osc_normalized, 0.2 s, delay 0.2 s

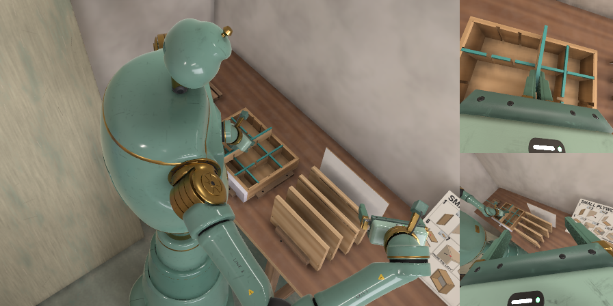R 458 -334 570, 28 79 -55, 94 -34 -1, 110. L 300 296 83, 59 30 -75, 46 -89 1, 5. Base. Camera -49 -840 1566, 14 59 -80, 98 -18 4

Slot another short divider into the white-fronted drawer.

[0.000, 0.000, 0.000, 0.000, 0.000, 0.000, -1.00, 0.003, 0.000, -0.031, 0.000, 0.000, 0.000, 1.00, 0.000, 0.000, 0.000]
